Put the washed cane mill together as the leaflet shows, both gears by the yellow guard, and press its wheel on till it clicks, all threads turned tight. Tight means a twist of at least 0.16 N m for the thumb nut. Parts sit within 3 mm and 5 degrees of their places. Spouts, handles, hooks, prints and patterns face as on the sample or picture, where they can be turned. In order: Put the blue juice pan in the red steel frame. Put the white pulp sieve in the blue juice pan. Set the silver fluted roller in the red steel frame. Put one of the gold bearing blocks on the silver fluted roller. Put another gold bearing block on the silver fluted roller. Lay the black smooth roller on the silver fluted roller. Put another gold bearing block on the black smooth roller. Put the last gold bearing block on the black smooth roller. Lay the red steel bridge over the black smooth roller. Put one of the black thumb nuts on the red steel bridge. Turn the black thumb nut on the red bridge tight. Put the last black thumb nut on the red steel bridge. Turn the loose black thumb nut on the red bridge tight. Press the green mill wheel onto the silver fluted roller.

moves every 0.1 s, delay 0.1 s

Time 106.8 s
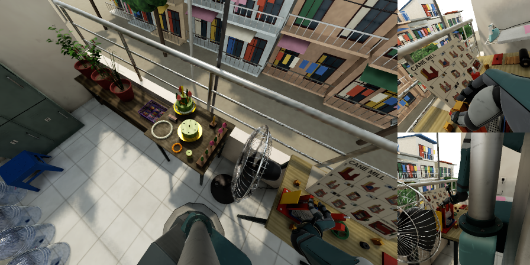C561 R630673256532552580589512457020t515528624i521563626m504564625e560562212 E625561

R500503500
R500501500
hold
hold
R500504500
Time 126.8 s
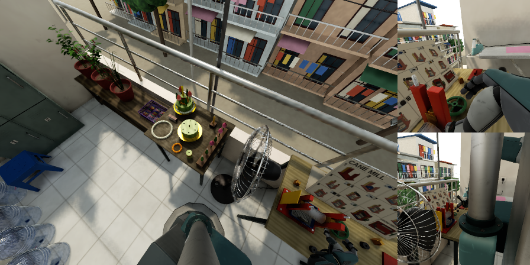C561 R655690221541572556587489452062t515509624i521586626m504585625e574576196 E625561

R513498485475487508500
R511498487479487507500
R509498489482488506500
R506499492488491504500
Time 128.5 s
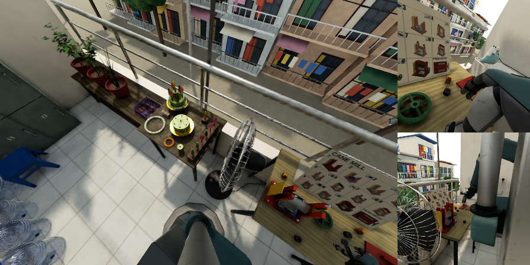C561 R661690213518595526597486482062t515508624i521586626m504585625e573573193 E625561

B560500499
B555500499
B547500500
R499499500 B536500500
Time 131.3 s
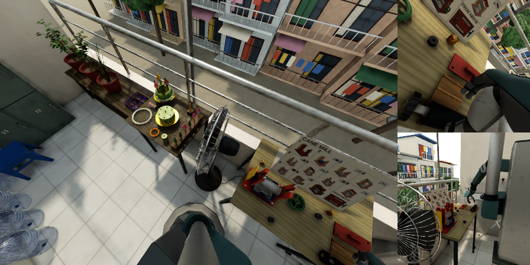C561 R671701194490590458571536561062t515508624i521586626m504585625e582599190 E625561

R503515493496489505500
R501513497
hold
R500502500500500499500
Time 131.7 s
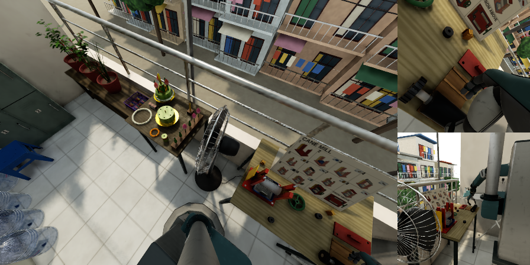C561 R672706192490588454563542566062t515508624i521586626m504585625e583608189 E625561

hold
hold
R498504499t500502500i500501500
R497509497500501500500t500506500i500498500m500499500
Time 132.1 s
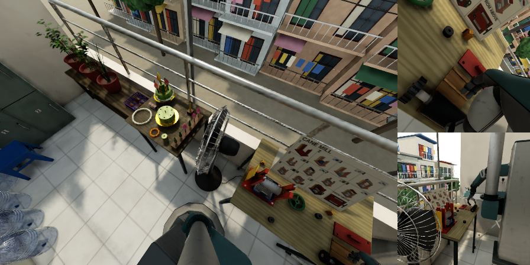C561 R672707192491588454563541566062t515509624i521586626m504585625e583608189 E625561

R496514494t500502500m500498500
R495516493500501500500t500504500
R495516493500501500500t500499500i500499500
R496514494500501500500
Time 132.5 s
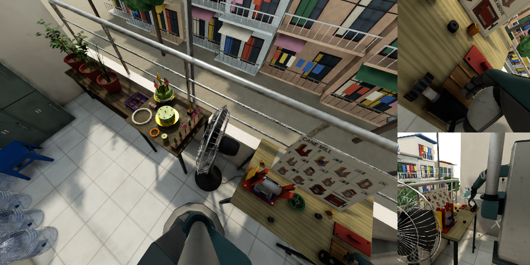C561 R670713190490588454564541565056t516513624i521584626m504583625e583610188 E625561

R497511495500501500500
R497509496500501500500
hold
R499502499
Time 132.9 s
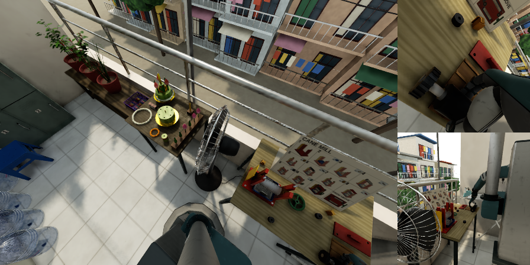C561 R669717188490588454565541564057t515511624i521583626m504583625e583612187 E625561

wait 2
Rt500505500i500495500m500495500
hold
Rt500505500i500495500m500495500
Rt500501500i500499500m500499500
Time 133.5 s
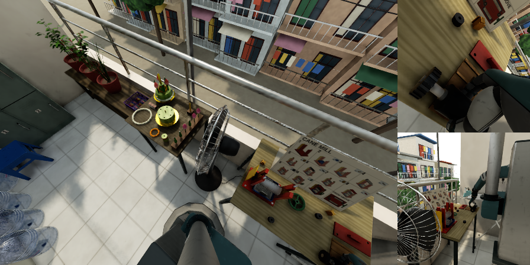C561 R669717188490588454565541564051t515514624i521579626m504580625e583612187 E625561

Rt501515499i500491499m500495499
Rt502530494i500481497m501490498
Rt503539489i500475494m501486497
Rm500485496
Rt504538487i499474493m500483495
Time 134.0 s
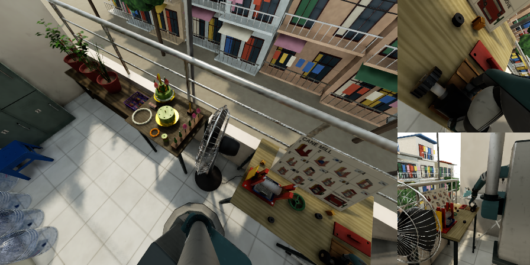C561 R669717188490588454565541564045t515517624i521576625m504579625e583612187 E625561

Ri499475493
Rm500483496
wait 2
R500497499
R500492498
R500485498
R501478499
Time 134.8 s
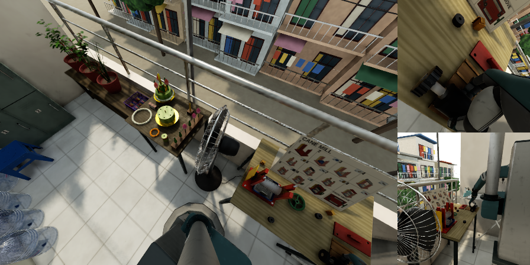C561 R668716188489588454565541564045t516518624i522576625m504579626e582609187 E625561

R499471502
R496465506501501499500
R489464514501501497500
R482466521502501496500
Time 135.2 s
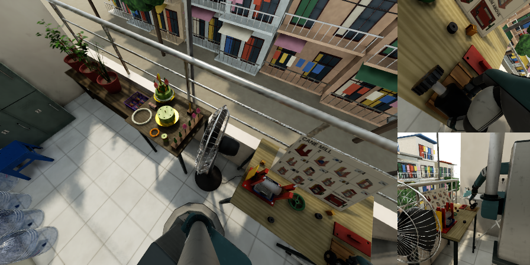C561 R667704190490589455566540564045t517518624i522576625m504579626e581595188 E625561

R477465528503502495500
R475464531503502495500
R474464532504501494500
R473464531504501494500
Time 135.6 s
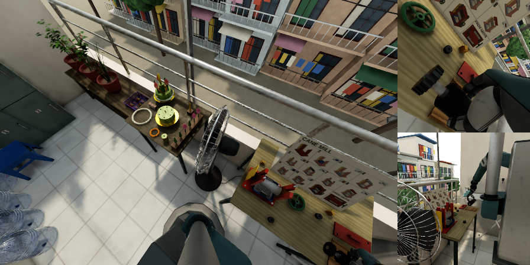C561 R658690202497591459570532564045t517518624i522576625m504579626e573574194 E625561

R473464532504501495500
R474464532504501496500
R474465532505501495500
R473466533505500495500
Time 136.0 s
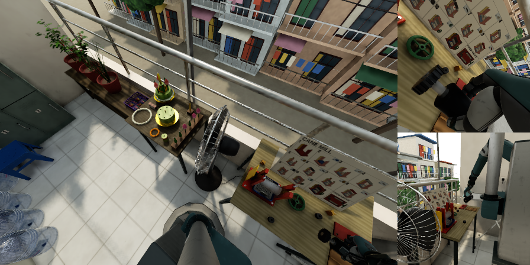C561 R647675216504594465573521565045t517518624i522576625m504579626e561557198 E625561

R471469534506500495500
R470473536507500495500t501538487
R469479537508500495500
R468484538509500494500
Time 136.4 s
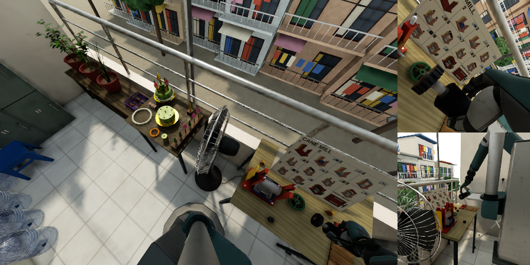C561 R634664231512596474574509567045t517517624i522576625m504579626e549547202 E625561

R466489539511500494500
R465494540512500495500
R465497540512500496500
R465498540512499496500
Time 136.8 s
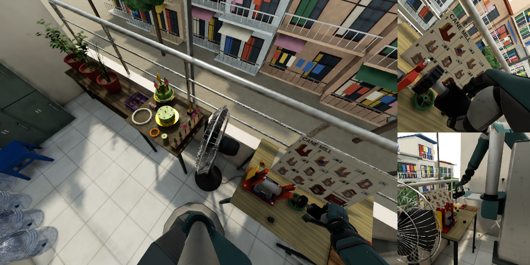C561 R620661248520597490574491566045t517517624i522576625m504579626e541542206 E625561

R465498540513498496500t500538487m501484495
R465498540513498497500
R466498540514498498500
R469499540514497498500
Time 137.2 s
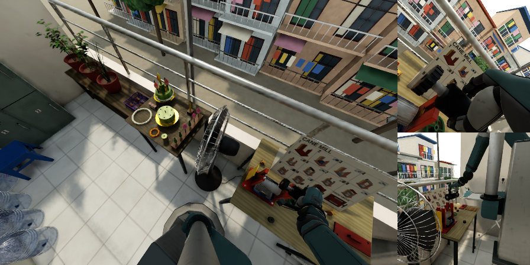C561 R606660266525596510572475565045t516517624i522576625m504579626e537542212 E625561

R474505535512497499500
R481511526509498500500
R489513514505499500500
R495511505
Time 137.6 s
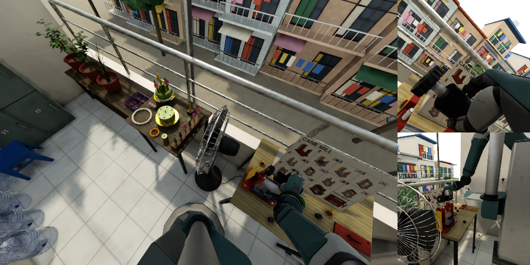C561 R596664280526593526569464562045t516517624i522576625m504579626e538547220 E625561

R498505500
hold
hold
hold
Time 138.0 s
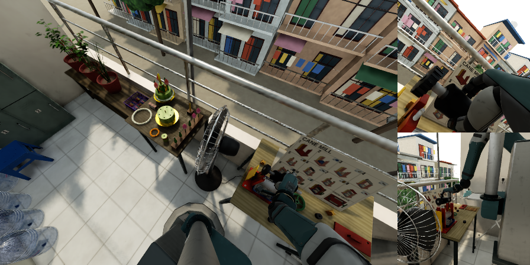C561 R596667280526593526569463562045t515517624i522575625m504579626e539548221 E625561

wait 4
R500501500499500501500
R500505500497500503500
R500507500496499503500
R500506500497499502500
R499506500498500501500
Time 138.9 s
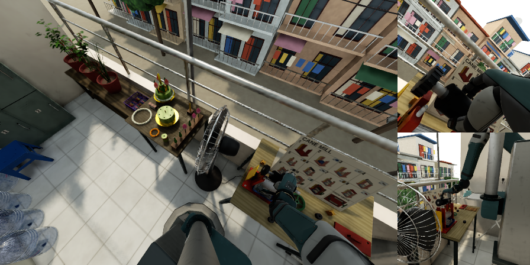C561 R596670281522595522570468564045t515517624i522576625m504579626e540550222 E625561

R499505499
R500505499500500500500
R500504499
R499505499
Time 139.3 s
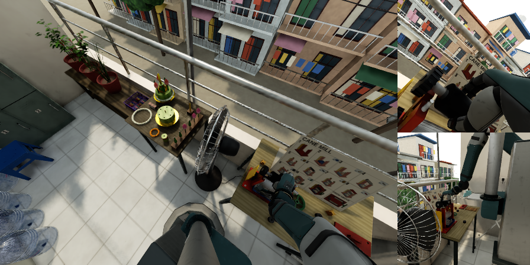C561 R596674281521595521570470565045t515517624i522575625m504579626e541552224 E625561

R499505499
R500504500t503539487i498476494
R500504499
R499505499
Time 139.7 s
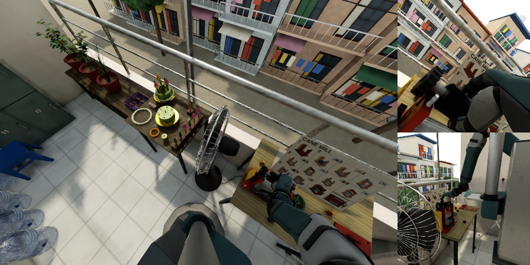C561 R596677281521595521570470565045t515517624i521576625m504578626e543554225 E625561

R499505499
R500503499
R500501498
hold
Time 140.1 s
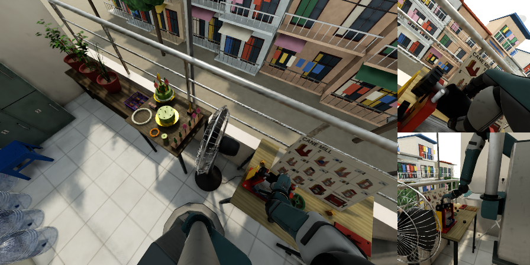C561 R596680281521595521570470565045t515517624i520576625m504578626e544556227 E625561

R499498499
hold
hold
R501502498
R501506497499500500500
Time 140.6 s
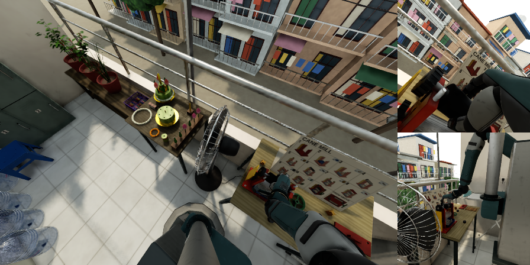C561 R596680281521595521570470565045t515517624i520576625m504578626e545557227 E625561

R501507498
R501506498
R501506498
R500506498
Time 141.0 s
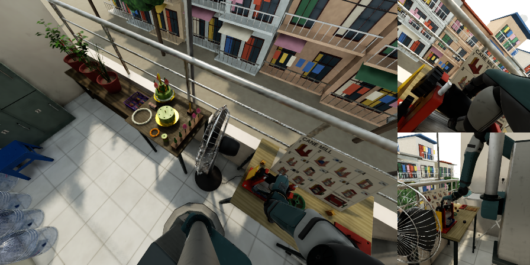C561 R596684281521596520570471565045t515517624i520576625m504578626e547560228 E625561

R500506498
R501506498
R500504498
R500502498
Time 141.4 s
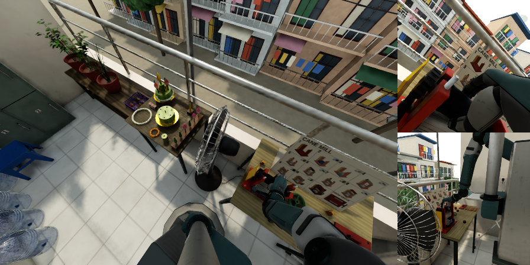C561 R596688281521596520570470565045t514517624i520576625m504579625e548562230 E625561

R500500499
R499498499
R498497499
hold
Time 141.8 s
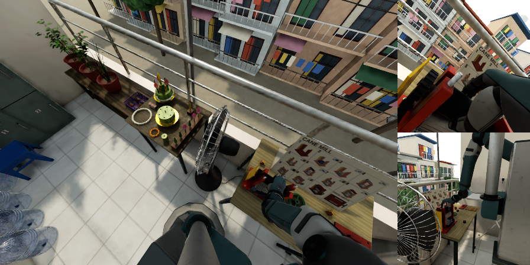C561 R596689281521596521569470566045t514517624i520576625m504579625e548563230 E625561

hold
R500498499t506539487m500483495
R501498498
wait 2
R500500498t505530492i500482496m500487497
Rt502511498i500494499m500495499
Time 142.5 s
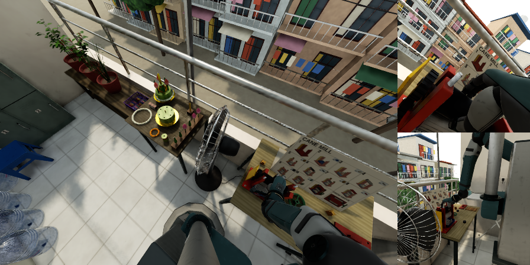C561 R596689281521596520569470566045t514517624i520576625m504579625e548563230 E625561

Rt500499500i500501500m500501500
Rt500497500i499503500m500503500
Rt500496500i499505500m500505500
Rt501490500i500510500m500510500
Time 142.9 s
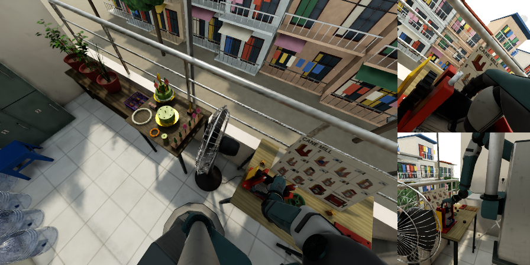C561 R596689281521595521570470565052t513513624i520578626m504582625e548563230 E625561

Rt501493500i501506500m500506500
R500500500t501497500m500499500
R500499500t501501500
R499495499t501502500
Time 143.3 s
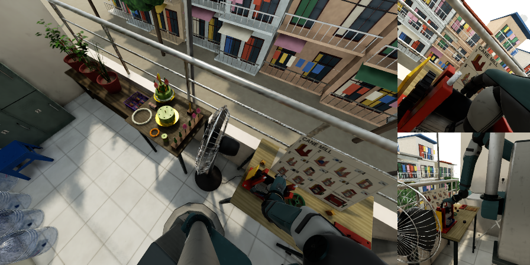C561 R596689281521596521570470565064t514507624i521585626m504587625e548563230 E625561

R498490497
R497484495
R496480494
R497482495
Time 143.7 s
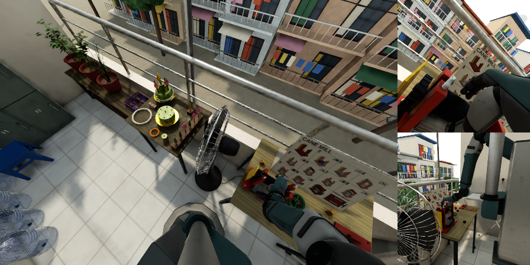C561 R595683279521595521570470565062t515508624i521585626m504585625e545557227 E625561

R498487497
R499493499
hold
hold
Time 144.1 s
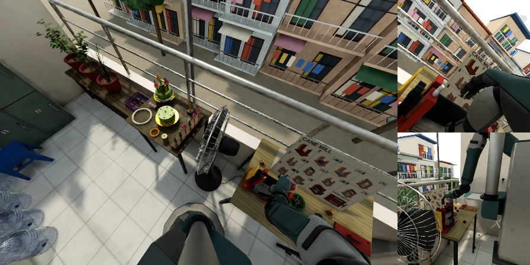C561 R594679278521596520570470565062t515508624i521585626m504585625e543554225 E625561

hold
R501496502499500501500t500505500i500496500m500495500
R503490507498500503500
R506484516496499505500t500505500i500496500m500495500
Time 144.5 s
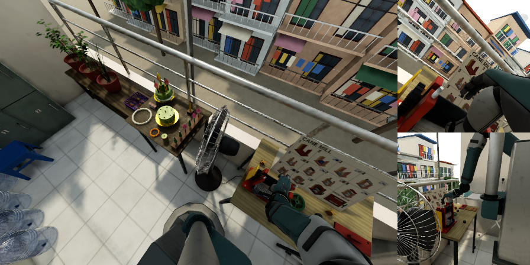C561 R595677279519596519571473566055t515512624i521582626m504581625e542553224 E625561

R510481526493497507500t500504500i500495500m500496500
R513487538489496511500t500500501i500499500m500499500
R515498547487495513500t500510499i500494499m500496499
R514513547487496513500t500503500i500498500m500499500
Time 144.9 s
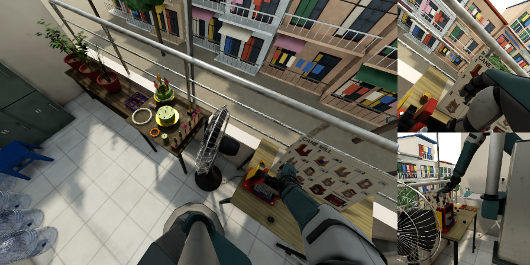C561 R600672294504600505569494572047t515516625i521578625m504578625e541554228 E625561

R511526542488496511500t501511498i500492499m500495499
R508537533490497508500t500498500i500501500m500501500
R506543527493498507500m500501500
R505546524494498506500
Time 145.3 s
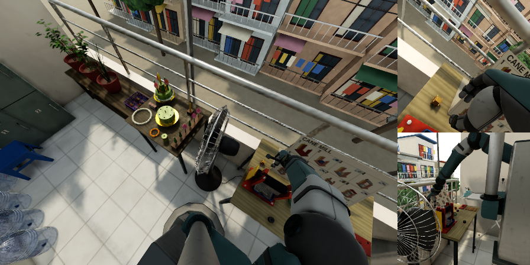C561 R603687309490599489565515574042t515519624i521575625m504576625e548574240 E625561

R505546523494498505500
R504542519495498504500
R503535513497499502500t500499500
R501525507
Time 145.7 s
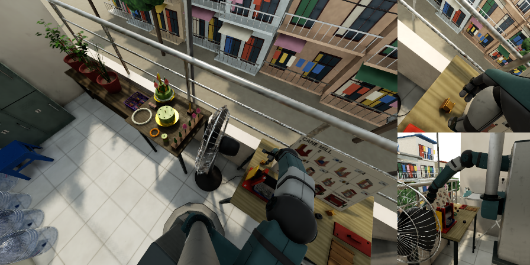C561 R605705317483597480562526574044t515518624i521577625m504577625e551597247 E625561

R500515503500500500500
R500506501
hold
hold
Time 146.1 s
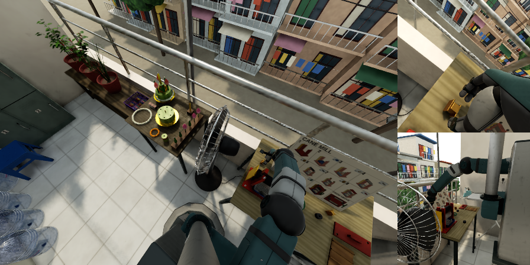C561 R605709318483596480562526574045t515517624i521577625m504577625e552602248 E625561

R500504500t500505500i500496500m500496500
R500510500500499499500
R500514500t500501500i500500501m500501500
R500515500t501509499i500495500m500498500
R500514500t500499500i500499500m500500501
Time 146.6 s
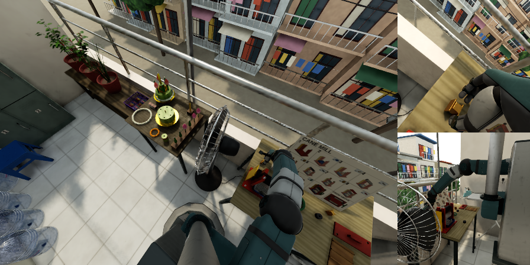C561 R605714318484597480561526575039t515521624i521574626m504575625e552607248 E625561

R500512500500500500500t501510498i500492498m500495499
R500506500t499497501i500501500m500499500
hold
Rt499495501i500503501
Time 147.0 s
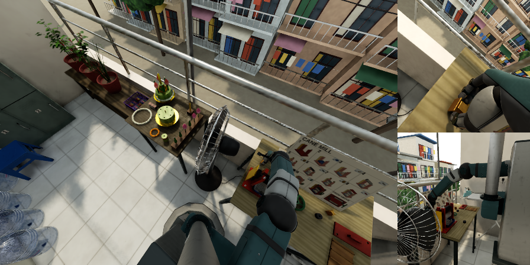C561 R605718318484597480561526575031t515525624i521570625m504572625e552610248 E625561

hold
Rt500506500i500495500m500495500
Rt500506500i500494500
Rt500506500i500494500m500495500
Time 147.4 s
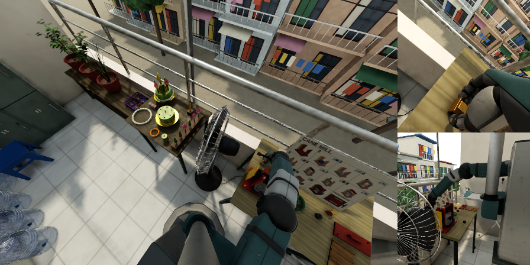C561 R605718318484597480561526575028t515526625i521568626m504569625e552610248 E625561

Rt500505500i500494500m500495500
Rt500505500i500494500m500495500
Rt500505500i500498500m500495500
Rt500503499i500497499m500499500
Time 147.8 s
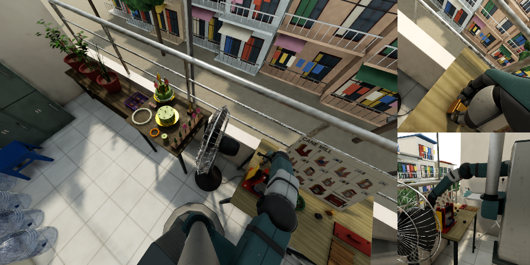C561 R605718318484597480561526575020t515529625i521564626m504564626e552610248 E625561

Rt501507498i500495498m500499499
Rt501511496i500492497m500498498
Rt501512497m500497499
Rm500496498
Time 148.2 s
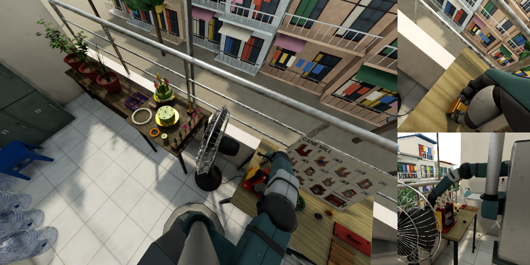C561 R605718318484597480561526575018t515530624i521562625m504565625e552610248 E625561

hold
hold
R500494500
R500488499
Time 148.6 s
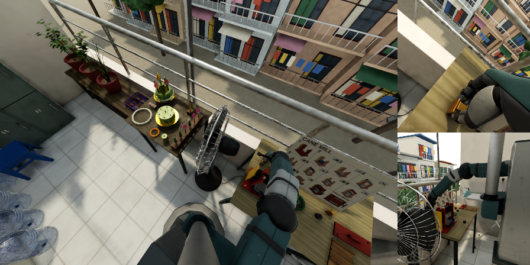C561 R605717318484597480561526575018t515530624i521562625m504564625e552609248 E625561

R500481497
R500475494
R500471489500501500500
R501468483500502500500
